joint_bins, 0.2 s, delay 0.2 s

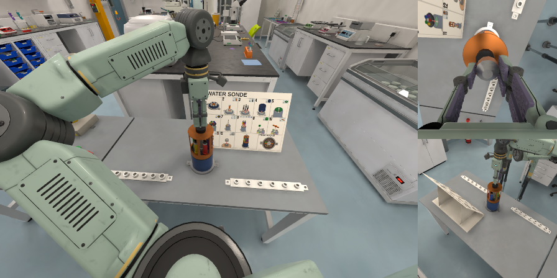R joints -50 116 67 106 58 102 30, 628 -84 290, 0 0 -100, -100 9 0, 36. Torso joints 610. Base. Camera 235 -20 582, 69 -17 -71, -24 -97 0

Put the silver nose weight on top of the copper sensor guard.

128 128 128 128 128 128 128 58 128 128 128 128
